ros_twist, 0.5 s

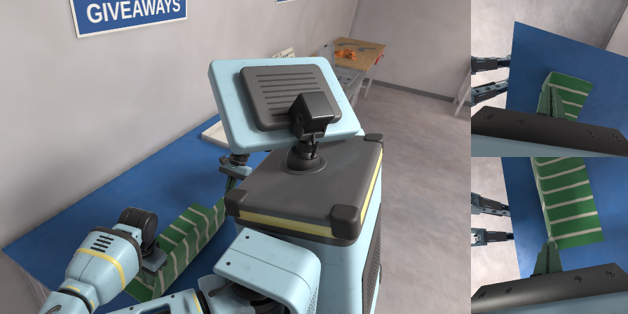R 355 -216 950, -2 42 -91, 100 1 -2, 2. L 352 214 953, -3 0 -100, 100 5 -3, 2. Base. Camera -49 547 1694, 38 -74 -56, -86 -50 8

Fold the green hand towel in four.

right_twist: {linear: {x: 0.111, y: -0.003, z: -0.024}, angular: {x: 0.00, y: 0.12, z: 0.01}}
right_gripper: {position: 0.000}
left_twist: {linear: {x: 0.112, y: -0.003, z: -0.026}, angular: {x: 0.00, y: 0.13, z: 0.00}}
left_gripper: {position: 0.000}
cmd_vel: {linear: {x: 0.000, y: 0.000}, angular: {z: 0.000}}
